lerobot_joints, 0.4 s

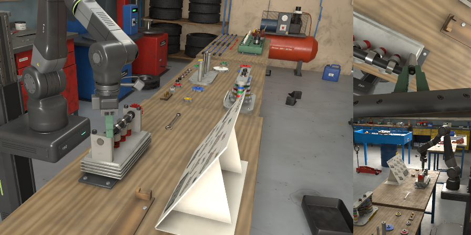R joints 21 26 96 0 58 128, 433 -212 978, 0 0 -100, 51 -86 0, 13. Torso joints 445. Base. Camera 840 -980 1400, -24 89 -40, 96 28 5
{"j1.pos": 21.0, "j2.pos": 25.9, "j3.pos": 95.8, "j4.pos": 0.3, "j5.pos": 58.2, "j6.pos": 127.9, "grip.pos": 12, "t1.pos": 445.3, "forward.pos": 0.0, "left.pos": 0.0, "turn_left.pos": 0.0}

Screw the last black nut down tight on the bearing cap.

{"j1.pos": 21.0, "j2.pos": 25.9, "j3.pos": 95.9, "j4.pos": 0.3, "j5.pos": 58.2, "j6.pos": 136.0, "grip.pos": 0, "t1.pos": 445.3, "forward.pos": 0.1, "left.pos": 0.1, "turn_left.pos": 0.0}
